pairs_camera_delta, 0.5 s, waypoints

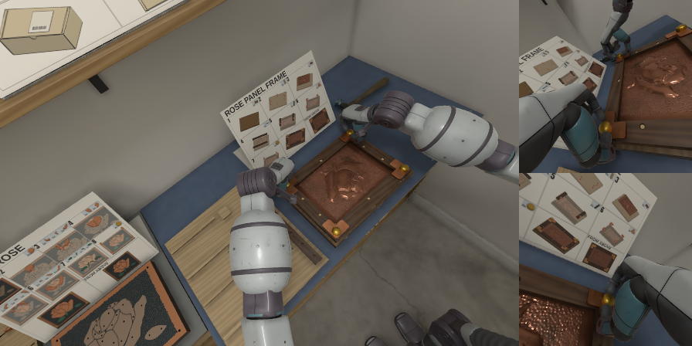R 350 -152 936, 17 47 86, -42 -76 50, 13, tips 23 34 132, 26 82 134, 9 54 83. L 94 40 861, 18 47 86, -36 85 -39, 14, tips 24 -34 134, 26 -83 136, 8 -54 93. Base. Camera 1607, -16 -52 -84

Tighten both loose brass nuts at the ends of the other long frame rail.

R: position x=-2 y=-3 z=+0 rotation rx=-9.1 ry=-26.7 rz=-41.1 grip=+1 thumb thumb_x=+1 thumb_y=-1 thumb_z=+1 index index_x=+0 index_y=+1 index_z=+1 middle middle_x=+0 middle_y=+0 middle_z=+8 | L: position x=+0 y=+1 z=+1 rotation rx=-0.1 ry=+0.0 rz=+0.0 grip=+1 thumb thumb_x=+2 thumb_y=+1 thumb_z=+0 index index_x=+0 index_y=+0 index_z=+0 middle middle_x=+0 middle_y=+0 middle_z=+0 | base forward=+0 left=+0 turn_left=+0.0
